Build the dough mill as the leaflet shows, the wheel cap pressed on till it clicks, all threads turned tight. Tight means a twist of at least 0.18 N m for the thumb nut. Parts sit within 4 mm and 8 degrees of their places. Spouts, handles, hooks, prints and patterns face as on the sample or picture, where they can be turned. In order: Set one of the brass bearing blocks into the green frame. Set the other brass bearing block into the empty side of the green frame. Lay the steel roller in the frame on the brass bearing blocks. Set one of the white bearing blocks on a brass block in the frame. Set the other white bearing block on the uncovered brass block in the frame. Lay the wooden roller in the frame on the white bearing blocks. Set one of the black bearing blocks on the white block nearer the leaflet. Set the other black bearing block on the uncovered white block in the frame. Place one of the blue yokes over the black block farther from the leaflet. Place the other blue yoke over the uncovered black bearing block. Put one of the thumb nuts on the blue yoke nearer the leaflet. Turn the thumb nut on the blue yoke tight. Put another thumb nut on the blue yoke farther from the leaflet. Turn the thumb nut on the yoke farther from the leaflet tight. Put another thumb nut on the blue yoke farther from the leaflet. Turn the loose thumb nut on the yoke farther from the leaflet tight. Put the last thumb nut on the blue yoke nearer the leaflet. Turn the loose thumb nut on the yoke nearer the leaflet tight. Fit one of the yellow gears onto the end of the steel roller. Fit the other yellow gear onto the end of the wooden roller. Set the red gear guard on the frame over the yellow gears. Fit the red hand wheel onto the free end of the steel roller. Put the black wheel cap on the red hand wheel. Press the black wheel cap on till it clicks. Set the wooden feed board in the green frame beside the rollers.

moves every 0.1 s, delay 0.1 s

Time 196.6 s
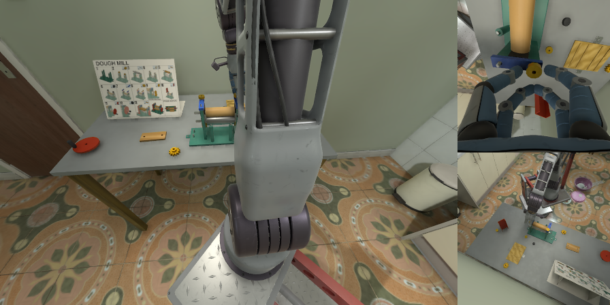C547 R514571400517598506465500594033t518475646i518525647m482505645r482496645e514472311 E449547

R495499505500443500500
R494500504500445500500
R494500503500446500500
R494500502500446500500
R494500500500446500500
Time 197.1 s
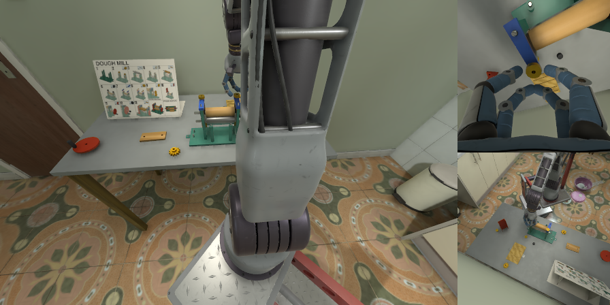C547 R511571403504598517403500523033t518475646i518525647m482505645r482496645e515470307 E449547

R493500499500445500500
R493500498500444500500
R494500497500443500500
R495500495500442500500
R496500495500452500500
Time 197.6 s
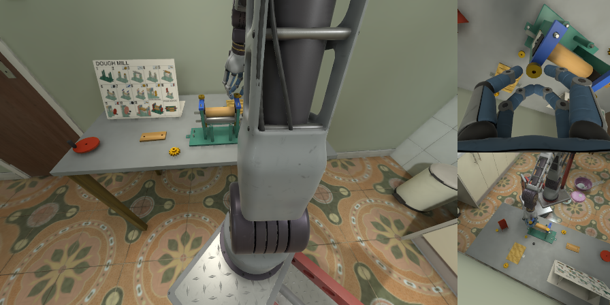C547 R507571402488598513426500433033t518475646i518525647m482505645r482496645e517471308 E449547

R497501497500473500500
R499500499500491500500
hold
hold
Rt500502500i500497500m500497500r500502500
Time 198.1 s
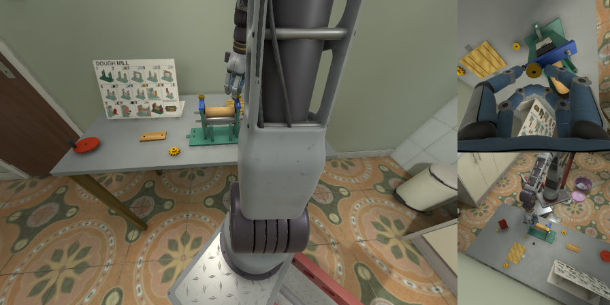C547 R506571401484598507461500408033t518475646i518525647m482505645r482496645e517471311 E449547

Rt500504501i500495500m500501502r500499502
Rt500504500i500495500r500499501
Rt500505500i500495500
Rt500506500i500498500
R500500501500503500500i500500499
R502500503500523500500t500505498i500490497m500491495r500508496
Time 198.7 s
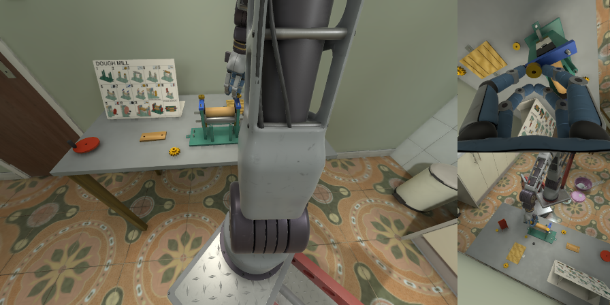C547 R506571401484598507461500408023t518481647i518520647m482507647r482493647e517471310 E449547

R504500504500544500500t500518491i500471487m500473483r500526484
R505500504500555500500t500528484i500456474m500460469r500539470
R506500504500557500500t500531481i500454469m500458464r500542465
R507500502500556500500i500455470m500458465r500542466
R507500501500555500500m500458466
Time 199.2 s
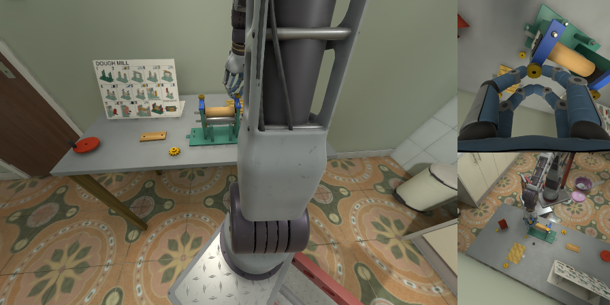C547 R508571403492599515411500454018t518484646i518518646m482504645r482495645e517471308 E449547

R507499500500554500500t501530483i500454470
R507499499500554500500
R506500497500555500500
R505500496500556500500
R505500495500557500500
